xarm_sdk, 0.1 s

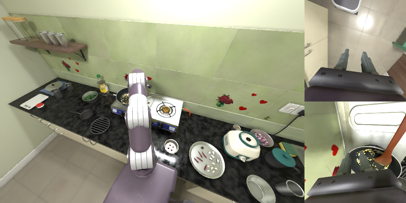R 336 -720 269, 21 -37 -90, -16 90 -41, 28. L 389 220 205, 7 1 -100, -11 99 0, 39. Base. Head -69 46. Camera -29 -77 867, 25 -65 -72, -93 -36 0
right.set_servo_cartesian([336.0, -720.4, 268.6, -155.8, 7.5, -166.5])
right.set_gripper_position(250)
left.set_servo_cartesian([389.2, 219.8, 204.8, 180.0, 4.1, -173.9])
left.set_gripper_position(354)
base.move(0.0, 0.0, 0.0)
head.move(-68.7, 45.7)

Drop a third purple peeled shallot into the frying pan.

right.set_servo_cartesian([281.9, -729.2, 267.6, -156.5, 10.7, -178.8])
left.set_servo_cartesian([389.2, 220.1, 204.8, 180.0, 4.2, -173.9])
base.move(0.1, 0.0, 0.0)
head.move(-68.6, 45.7)
